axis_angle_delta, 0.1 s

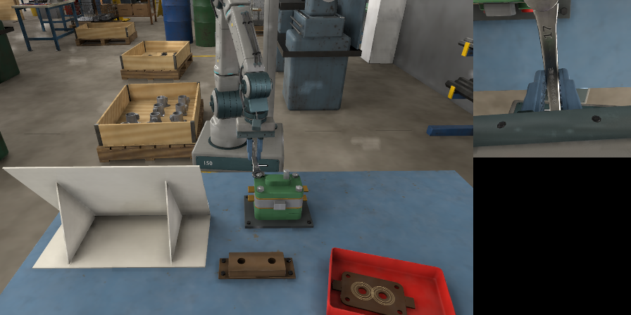R 348 119 120, 0 -1 -100, 17 -99 1, 16. Base. Camera 1234 164 635, -86 -10 -51, -11 99 -1

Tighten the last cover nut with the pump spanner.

position: -0.1 -0.3 0.1; rotation: 0.48 0.05 0.88 1.6; gripper: 0.0
base: 0.0 0.0 0.1
